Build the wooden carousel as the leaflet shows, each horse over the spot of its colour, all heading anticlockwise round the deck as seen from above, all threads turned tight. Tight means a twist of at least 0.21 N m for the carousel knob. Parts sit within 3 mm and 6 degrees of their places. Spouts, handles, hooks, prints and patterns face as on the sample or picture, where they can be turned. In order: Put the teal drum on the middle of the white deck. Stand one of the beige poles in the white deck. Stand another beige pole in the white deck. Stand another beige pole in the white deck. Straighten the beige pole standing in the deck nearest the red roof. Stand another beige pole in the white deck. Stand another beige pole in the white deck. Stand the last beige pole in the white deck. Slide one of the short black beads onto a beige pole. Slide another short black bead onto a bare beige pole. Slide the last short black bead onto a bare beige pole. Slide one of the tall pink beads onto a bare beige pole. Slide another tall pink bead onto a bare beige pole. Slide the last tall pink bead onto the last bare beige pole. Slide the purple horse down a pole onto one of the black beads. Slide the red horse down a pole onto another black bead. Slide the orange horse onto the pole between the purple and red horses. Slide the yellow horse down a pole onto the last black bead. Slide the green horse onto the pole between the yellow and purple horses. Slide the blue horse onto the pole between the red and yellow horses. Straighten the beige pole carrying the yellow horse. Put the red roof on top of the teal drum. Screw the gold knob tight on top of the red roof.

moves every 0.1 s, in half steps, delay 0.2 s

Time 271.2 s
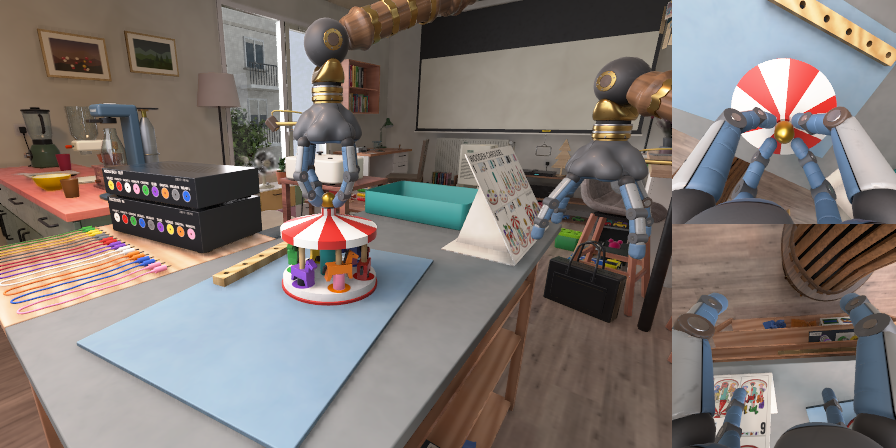C516 R630554419500600500400500498195t500390679i609500679m500609679r391500679e663511324 L497536426500600500430500571038t500529679i528500678m500471679r471500679e589422446

L502496498500470500500
hold
L502498498500500500500
hold
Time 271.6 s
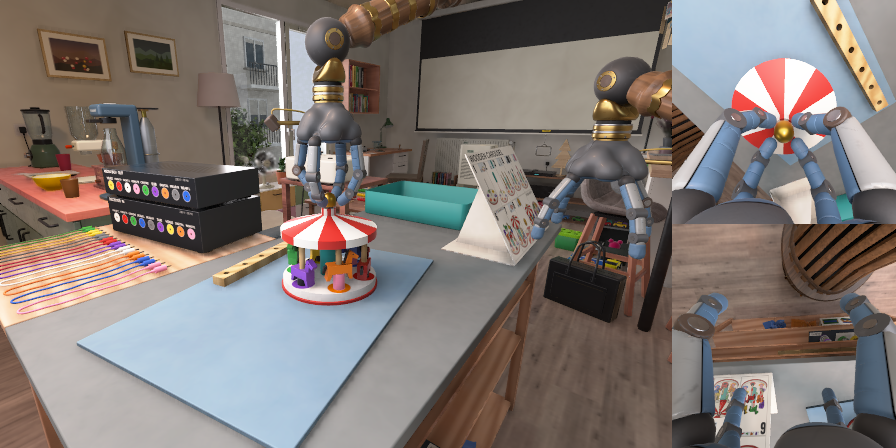C516 R630554419500600500400500498195t500390679i609500679m500609679r391500679e663511324 L497536426500600500409500541038t500529679i528500678m500471679r471500679e586417447

hold
Lt500497500i497500500m500504500r504500500
Lt500496500i496500500m500505500r505500500
Lt500496500m500505500
Lt500496500i496500500m500506500r505500500
Lt500496500i496500500m500505500r505500500
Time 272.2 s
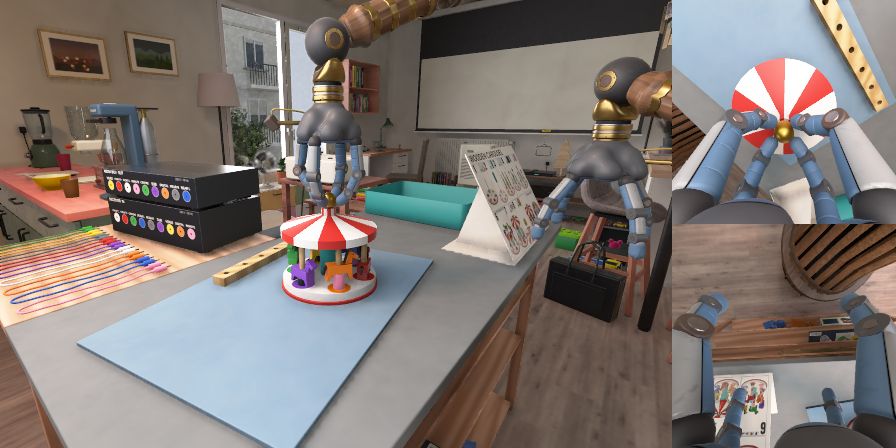C516 R630554419500600500400500498195t500390679i609500679m500609679r391500679e663511324 L497536426500600500409500541032t500526679i526500679m500475679r474500679e586417447

Lt500496500i496500500m500506500r505500500
Lt500499500i498500500m500503499r502500499
Lt500495497i492500496m500510495r509500495
Lt500491494i485500491m500516490r515500491
Lt500488493i482500490m500519489r518500490
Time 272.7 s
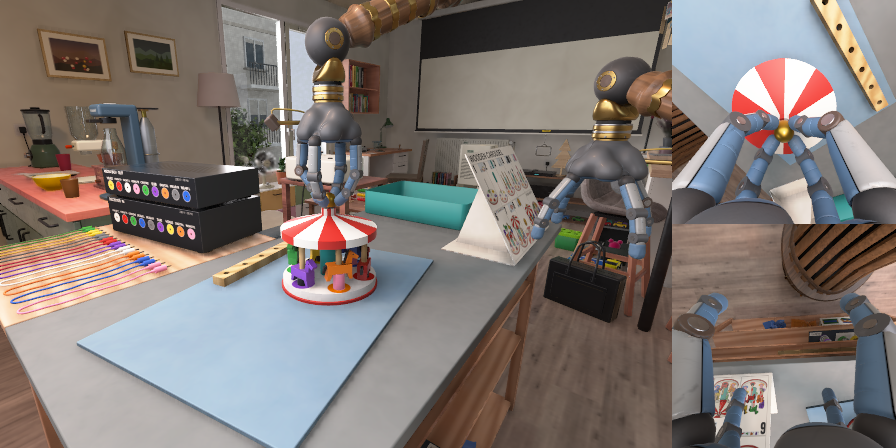C516 R630554419500600500400500498195t500390679i609500679m500609679r391500679e663511324 L497536426500600500409500542025t500523679i524500679m500478680r477500680e586417447

L502498498500508500500e496500500
L502498498500532500500i484500491m500517490e506506500
L502498498500558500500
L502498498500580500500
